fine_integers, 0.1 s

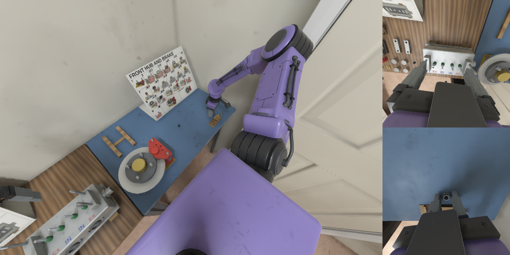R 381 -531 18, 0 0 -100, 25 -97 0, 29. L 448 286 245, 0 0 -100, 0 -100 0, 94. Base. Head -46 56. Camera 100 -51 660, 39 -40 -83, -72 -70 0
38131,-53128,1845,-31131,-4035,-40,2883,44811,28585,24452,-31415,29,6,9400,0,0,0,-7998,9816

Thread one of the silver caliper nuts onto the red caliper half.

38186,-53097,1680,-31133,-4031,-53,2883,44800,28635,24439,-31419,29,8,9400,-1,0,2,-7979,9808
